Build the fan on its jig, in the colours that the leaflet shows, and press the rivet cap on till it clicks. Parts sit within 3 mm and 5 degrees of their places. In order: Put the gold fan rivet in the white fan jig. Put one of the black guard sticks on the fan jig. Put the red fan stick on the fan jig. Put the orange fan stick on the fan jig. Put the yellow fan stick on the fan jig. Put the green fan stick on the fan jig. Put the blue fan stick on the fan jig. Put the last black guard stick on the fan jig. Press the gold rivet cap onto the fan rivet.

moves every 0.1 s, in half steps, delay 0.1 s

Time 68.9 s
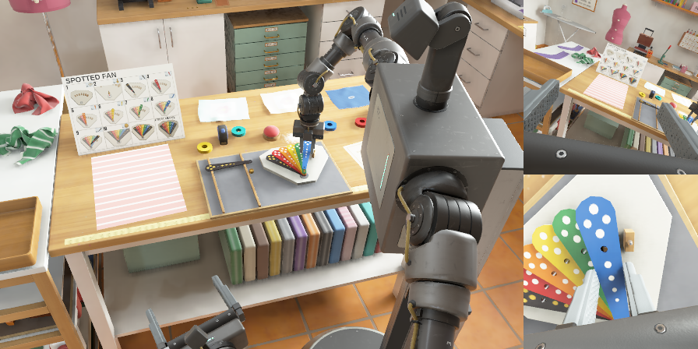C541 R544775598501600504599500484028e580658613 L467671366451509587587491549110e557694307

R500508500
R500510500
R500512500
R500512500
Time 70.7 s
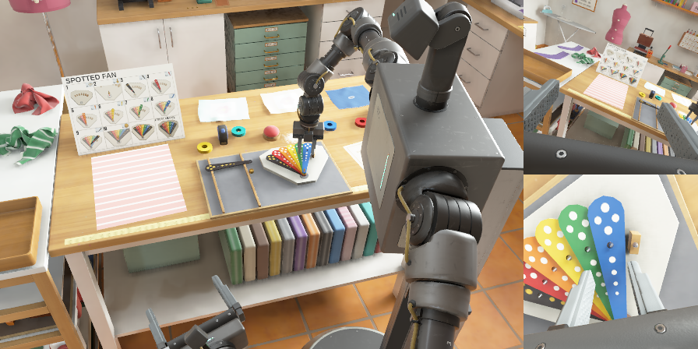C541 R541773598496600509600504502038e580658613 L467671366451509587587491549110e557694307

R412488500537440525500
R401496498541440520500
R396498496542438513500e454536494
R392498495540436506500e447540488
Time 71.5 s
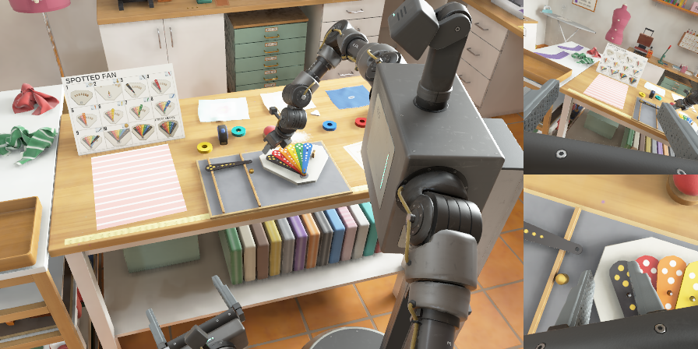C541 R503771596463586535560494580038e562670609 L467671366451509587587491549110e557694307

R394502484512432465500
R401502485502434462500
R407504484495436458500
R418506484487438457500
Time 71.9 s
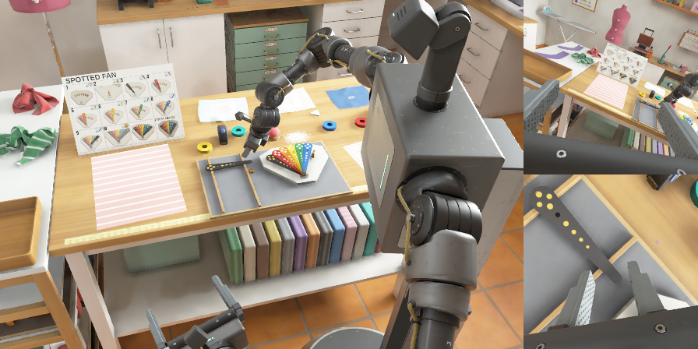C541 R482771593470592525515479597038e545673603 L467671366451509587586491549110e557694307

R430514483480442459500
R449526485475458465500
R468538488476476470500
R484538494485490484500
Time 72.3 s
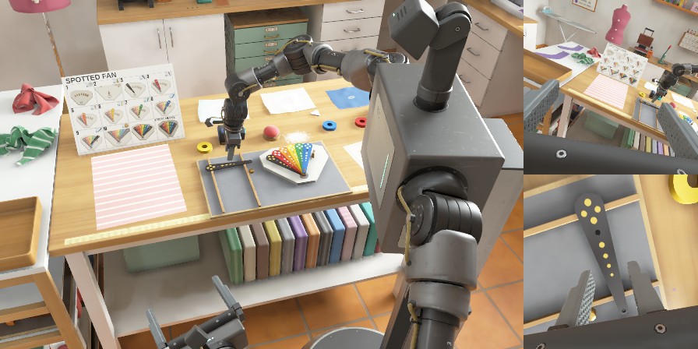C541 R469775590491599504477494597038e526676590 L467671366451509587586491549110e557694307

R493528499
R501518501500500500500
hold
R500504500
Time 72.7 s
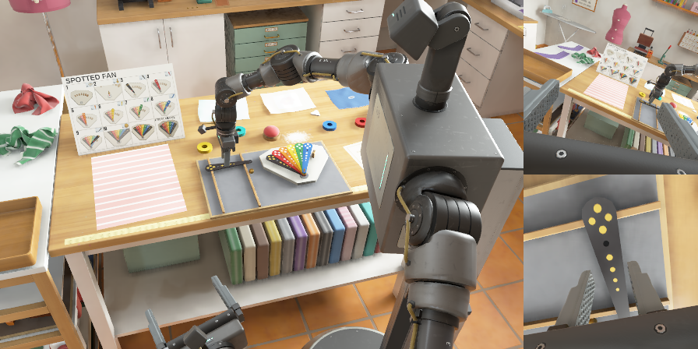C541 R468780590495600499474500597038e523679586 L467671366451509587587491549110e557694307

hold
hold
hold
hold
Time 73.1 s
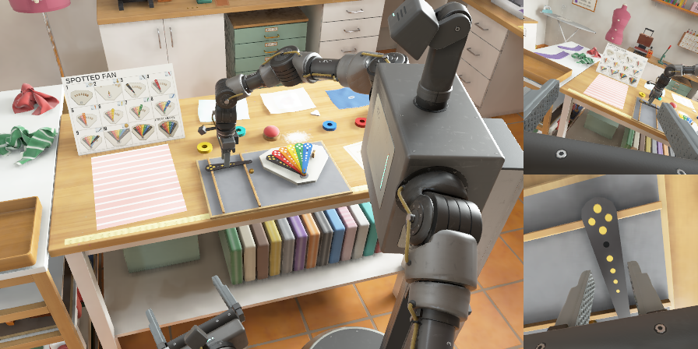C541 R468781589495600499474500597038e523679586 L467671366451509587587491549110e557694307

R503508503
R503516503
R501520501500500497500
R499518501
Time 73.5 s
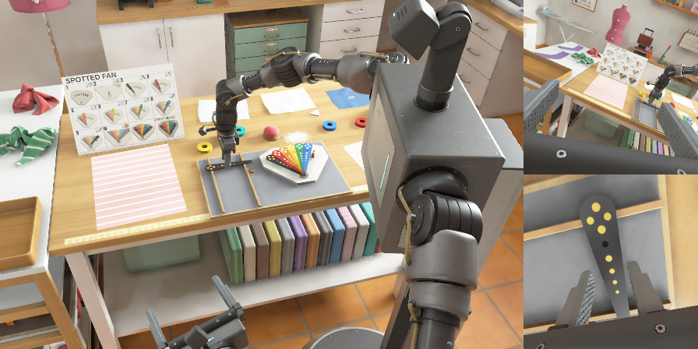C541 R468783590496600499474500597038e522680585 L467671366451509587587491549110e557694307

R499514501500500500500
R500508500
hold
hold
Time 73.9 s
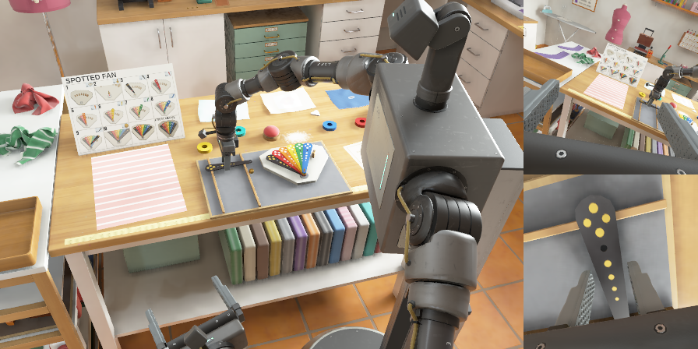C541 R468785590496600499474500597038e521682583 L467671366451509587587491549110e557694307

hold
hold
R500500500500500500462
hold
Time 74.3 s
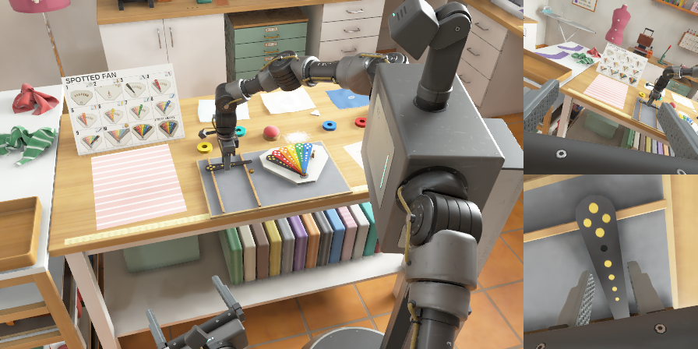C541 R468785590496600499474500597038e521682584 L467671366451509587587491549110e557694307

hold
hold
hold
hold
R500492500500506500500
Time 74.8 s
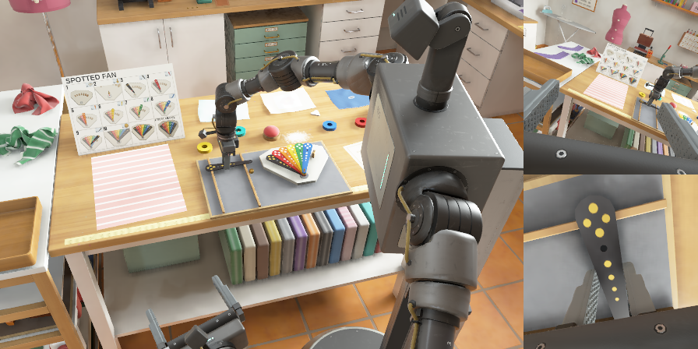C541 R468785590496600499474500597028e521682584 L467671366451509587587491549110e557694307

R500480500500514500500
R504458501500530500500
R510434501500548500500
R529430504500564500500
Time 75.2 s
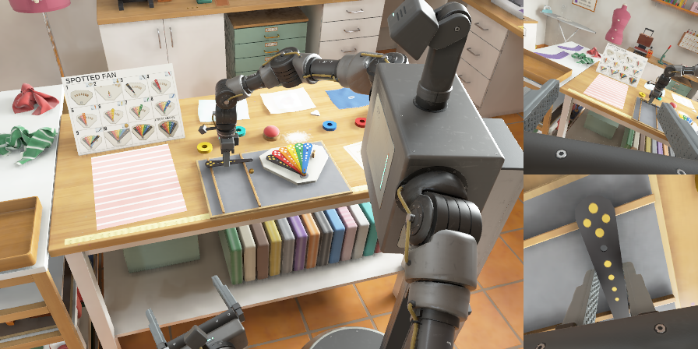C541 R469778590496600500494500600028e525678588 L467671366451509587587491549110e557694307

R558450506500570500500
R588476509499574499500
R607492509499576499500
R612498509499574499500
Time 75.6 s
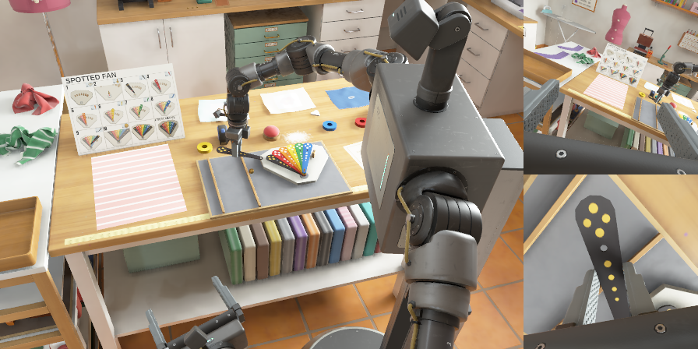C541 R484771591496600502542500591028e540674600 L467671366452509587587491549110e557694307

R614500510499574499500e588480546
R612500509499576499500
R614500507500576500500
R614500507500576500500
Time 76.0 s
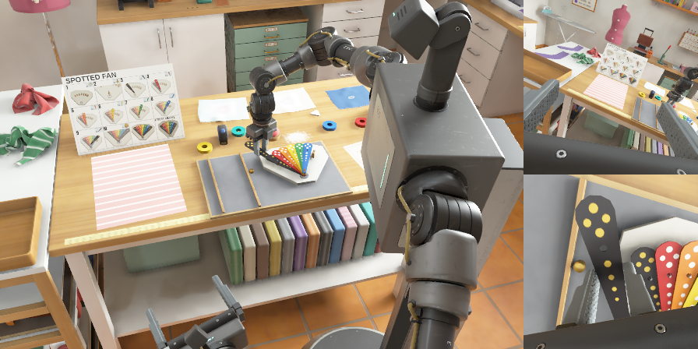C541 R506771593497600504581500558028e557670608 L467671366452509587587491549110e557694307

R615500509500576500500
R614500510499576499500
R612500509497574500500
R607500509497570500500
